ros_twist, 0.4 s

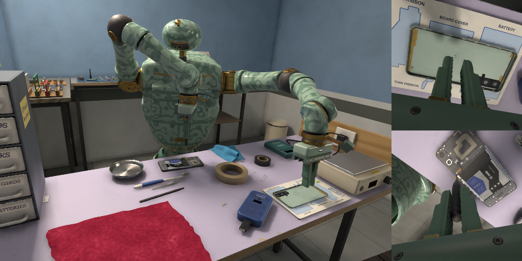R 462 14 104, 1 -1 -100, 97 -25 1, 11. L 704 367 53, 11 3 -99, 40 -92 2, 12. Base. Camera 1282 -34 419, -94 9 -34, 8 100 5

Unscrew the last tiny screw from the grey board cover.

right_twist: {linear: {x: -0.001, y: 0.001, z: -0.015}, angular: {x: 0.00, y: 0.00, z: 0.00}}
right_gripper: {position: 0.000}
left_twist: {linear: {x: 0.000, y: 0.000, z: 0.000}, angular: {x: 0.00, y: 0.00, z: 0.00}}
left_gripper: {position: 0.012}
cmd_vel: {linear: {x: 0.000, y: 0.000}, angular: {z: 0.000}}
